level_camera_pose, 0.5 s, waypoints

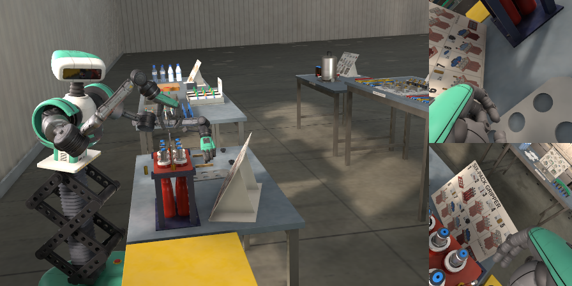R -191 389 1598, -1 100 -1, 92 1 39, 32, tips 15 23 124, 23 70 125, 7 70 126, -10 40 66, -22 39 60. L -85 730 2129, 1 100 0, -14 0 99, 3, tips 17 -34 102, 19 -61 102, 6 -44 71, -10 -40 63, -21 -39 57. Base. Camera 799, -2 28 96, 100 5 0
R452597649499600499592501539032t500500500i500500500m500500500r500500500l500500500 L479682782501600500486500599003t500500500i500500500m500500500r500500500l500500500 B500500500

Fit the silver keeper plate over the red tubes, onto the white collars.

L479682782500600500486500599023t499514504i498489505m500500503r500500503l500500503
